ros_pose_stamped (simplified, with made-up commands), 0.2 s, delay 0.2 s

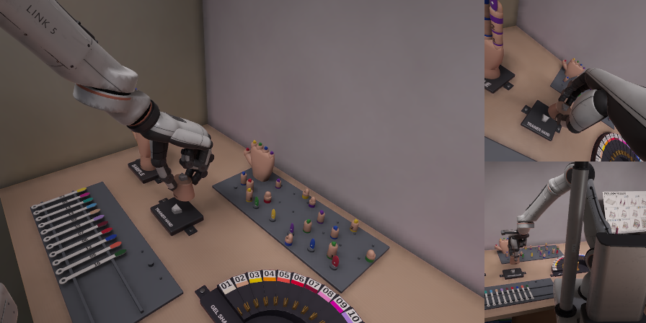R 492 390 116, -1 0 -100, 96 29 -1, 30, tips 21 40 177, 34 90 178, 8 91 178, -15 61 79, -31 59 72. Base. Camera 372 -213 548, 34 77 -54, 92 -40 2
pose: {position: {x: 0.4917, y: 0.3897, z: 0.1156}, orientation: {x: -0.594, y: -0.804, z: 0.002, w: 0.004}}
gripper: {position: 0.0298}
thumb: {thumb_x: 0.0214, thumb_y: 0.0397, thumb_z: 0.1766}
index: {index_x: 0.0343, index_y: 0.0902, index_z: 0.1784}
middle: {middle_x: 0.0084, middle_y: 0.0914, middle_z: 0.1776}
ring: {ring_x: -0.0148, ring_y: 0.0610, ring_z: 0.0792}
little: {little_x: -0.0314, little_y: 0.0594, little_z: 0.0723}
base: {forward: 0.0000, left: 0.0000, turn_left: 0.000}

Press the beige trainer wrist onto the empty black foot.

pose: {position: {x: 0.4683, y: 0.3971, z: 0.0904}, orientation: {x: -0.618, y: -0.786, z: -0.002, w: -0.004}}
gripper: {position: 0.0153}
thumb: {thumb_x: 0.0234, thumb_y: 0.0647, thumb_z: 0.1695}
index: {index_x: 0.0319, index_y: 0.0768, index_z: 0.1744}
middle: {middle_x: 0.0086, middle_y: 0.0812, middle_z: 0.1736}
ring: {ring_x: -0.0151, ring_y: 0.0615, ring_z: 0.0788}
little: {little_x: -0.0307, little_y: 0.0593, little_z: 0.0724}
base: {forward: 0.0000, left: -0.0001, turn_left: 0.000}
